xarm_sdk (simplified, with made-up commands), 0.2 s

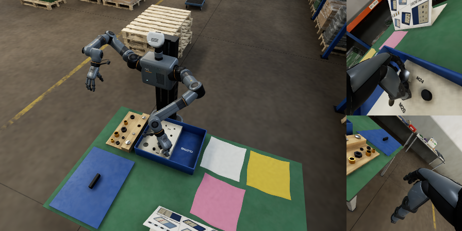R 430 -331 1059, 0 0 -100, 100 0 0, 96, tips 17 -13 122, 29 106 123, 6 107 125, -18 107 121. L 664 324 897, 1 0 -100, -39 -92 -1, 18, tips 17 -22 108, 26 -68 109, 6 -45 63, -14 -42 56. Base. Camera 1229 587 1985, -61 -23 -76, -38 92 3
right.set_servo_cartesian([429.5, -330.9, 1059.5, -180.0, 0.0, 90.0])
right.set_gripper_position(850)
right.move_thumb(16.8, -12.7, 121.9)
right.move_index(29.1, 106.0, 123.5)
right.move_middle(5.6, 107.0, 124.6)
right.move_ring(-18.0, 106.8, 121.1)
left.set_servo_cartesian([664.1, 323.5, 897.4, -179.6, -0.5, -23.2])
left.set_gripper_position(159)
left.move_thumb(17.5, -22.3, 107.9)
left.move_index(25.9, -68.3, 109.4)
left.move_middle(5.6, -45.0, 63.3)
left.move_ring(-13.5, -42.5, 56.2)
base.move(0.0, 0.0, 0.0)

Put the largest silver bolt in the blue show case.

right.set_servo_cartesian([428.9, -330.9, 1059.6, -180.0, 0.0, 90.0])
left.set_servo_cartesian([664.4, 323.6, 893.8, -179.7, -0.6, -23.2])
left.set_gripper_position(26)
left.move_thumb(18.4, -31.7, 105.3)
left.move_index(24.9, -56.8, 104.4)
left.move_ring(-13.4, -42.5, 56.1)
base.move(-0.1, 0.0, 0.0)
